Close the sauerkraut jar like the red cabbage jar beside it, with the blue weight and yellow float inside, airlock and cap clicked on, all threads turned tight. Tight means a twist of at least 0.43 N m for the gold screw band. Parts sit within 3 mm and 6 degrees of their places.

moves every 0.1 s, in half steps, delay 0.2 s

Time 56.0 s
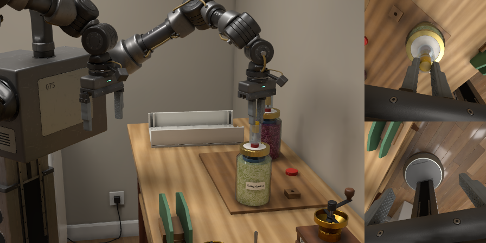C518 R448607582500600500445500416110e392515552 L553624638500600500418500443020e513545686

L500500500500500500510
hold
hold
hold
L500486500500498500534
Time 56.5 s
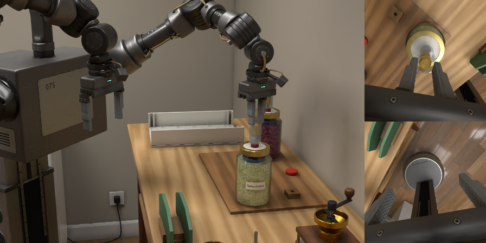C518 R448607582500600500445500416110e392515552 L553624638500600500418500443030e514545686

L500464503500492500500
L507446510499484499500
L517440525499476499500
L533464544499468499500
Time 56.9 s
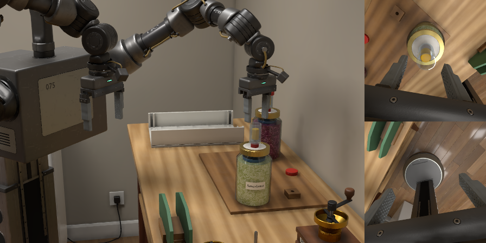C518 R448607582500600500445500416110e392515552 L554620638500600500420500440064e513543686

L550504563499458499500
L558546575497448497500
L560568576497442497500
L557580573497436494500
